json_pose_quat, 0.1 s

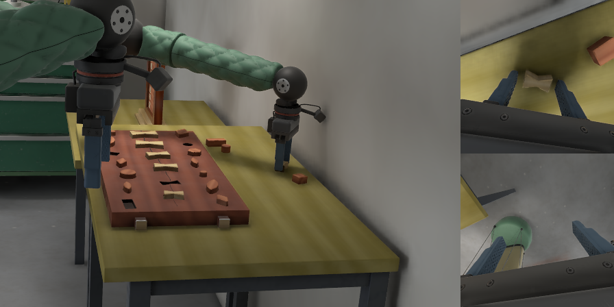R 493 -465 233, 0 0 -100, 0 -100 0, 110. L 876 406 -12, 0 0 -100, -35 -94 0, 62. Base. Camera 605 -1499 568, 7 96 -28, 100 -5 8
{"right": {"position": [0.493, -0.465, 0.233], "rotation": [0.000, -1.000, 0.000, -0.001], "gripper": 0.110}, "left": {"position": [0.876, 0.406, -0.012], "rotation": [0.002, 0.984, -0.180, 0.000], "gripper": 0.062}, "base": [0.000, 0.000, 0.000]}

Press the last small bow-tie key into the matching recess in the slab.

{"right": {"position": [0.493, -0.466, 0.233]}, "left": {"position": [0.876, 0.405, -0.012], "rotation": [-0.002, 0.984, -0.180, -0.003], "gripper": 0.022}}
